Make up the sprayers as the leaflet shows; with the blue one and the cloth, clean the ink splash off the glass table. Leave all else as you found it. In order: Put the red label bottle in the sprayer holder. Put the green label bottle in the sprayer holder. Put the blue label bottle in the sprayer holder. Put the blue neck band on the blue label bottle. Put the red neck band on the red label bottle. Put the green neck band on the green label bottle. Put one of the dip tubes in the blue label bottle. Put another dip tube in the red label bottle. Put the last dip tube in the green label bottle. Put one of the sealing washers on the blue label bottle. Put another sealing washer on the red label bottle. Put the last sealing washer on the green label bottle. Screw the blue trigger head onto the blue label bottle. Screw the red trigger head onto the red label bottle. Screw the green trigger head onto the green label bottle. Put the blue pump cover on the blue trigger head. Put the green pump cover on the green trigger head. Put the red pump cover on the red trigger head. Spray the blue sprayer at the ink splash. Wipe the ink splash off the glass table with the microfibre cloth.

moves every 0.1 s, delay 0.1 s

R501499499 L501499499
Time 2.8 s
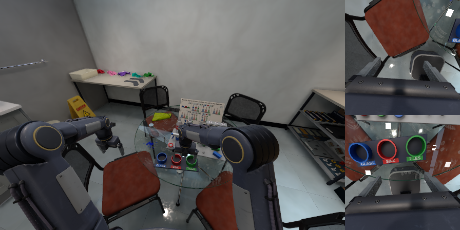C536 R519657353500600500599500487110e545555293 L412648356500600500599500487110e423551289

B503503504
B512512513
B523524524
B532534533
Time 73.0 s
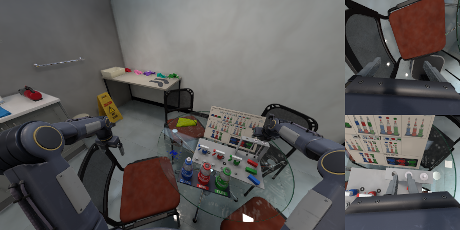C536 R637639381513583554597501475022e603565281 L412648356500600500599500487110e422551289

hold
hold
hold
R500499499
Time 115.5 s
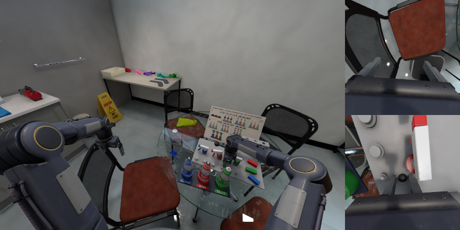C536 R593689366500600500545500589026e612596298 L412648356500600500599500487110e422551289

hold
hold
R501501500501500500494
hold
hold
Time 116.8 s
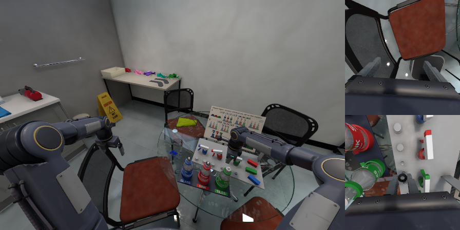C536 R586662353501600501545499589023e611577285 L412648356500600500599500487110e422551289

R483454468e493471470
R484457468
R485461469
R485467472
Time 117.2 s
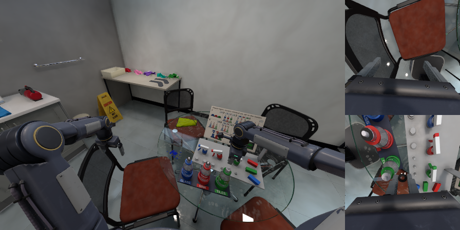C536 R579643340501600501545499589023e608564272 L412648356500600500599500487110e422551289

R489484479
R493497486
R497503493
hold
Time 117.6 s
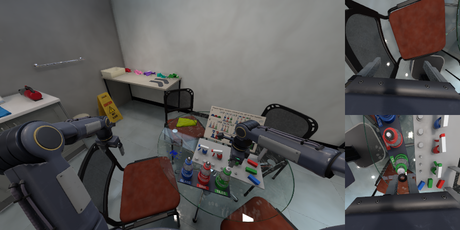C536 R575637332500600500545500589023e604556263 L412648357500600500599500487110e422551289

hold
hold
R500501499
R500503499
R500504499
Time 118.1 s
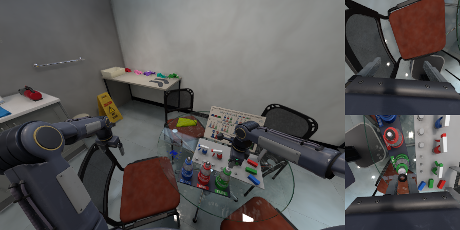C536 R575638332500600500545500589023e604557263 L412648357500600500599500487110e422551289

R499505498
R499505498
R500505499
R500505499
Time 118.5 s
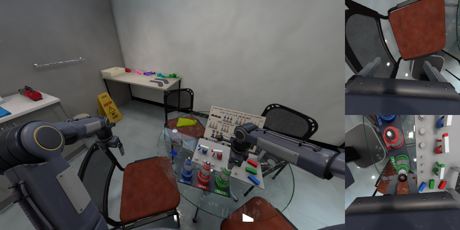C536 R575641332500600500545500589023e604557264 L412648357500600500599500487110e422551289

R500506499
R500506499
R500505499
R500505499
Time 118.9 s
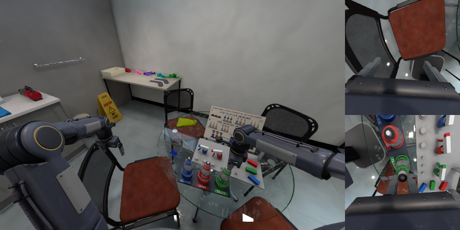C536 R575643332500600500545500589023e605558264 L412648357500600500599500487110e422551289

R500505499
R500505499
R500505499
R500505499
